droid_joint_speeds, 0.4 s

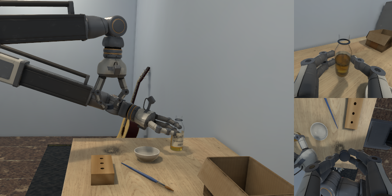R joints -22 97 204 0 -97 -169, 626 58 178, 0 0 -100, -98 -18 0, 20, tips 0 -17 144, 12 21 146, -12 21 146. L joints 2 72 214 90 -34 -10, 851 64 85, 81 -53 -26, -55 -84 0, 34, tips 0 26 145, 12 -27 146, -12 -25 146. Torso joints 615. Camera 562 -820 350, 20 97 -17, 98 -19 6

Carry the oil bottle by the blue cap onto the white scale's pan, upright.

[0.00, 0.00, 0.001, 0.00, 0.00, 0.00, 0.96, 0.000, 0.000, 0.000, 0.000, 0.000, 0.000, 0.000, 0.000, 0.000, 0.27, -0.02, -0.100, -0.14, -0.49, -0.03, 0.84, 0.000, 0.000, 0.000, 0.000, 0.000, 0.000, 0.000, 0.000, 0.000, 0.000]
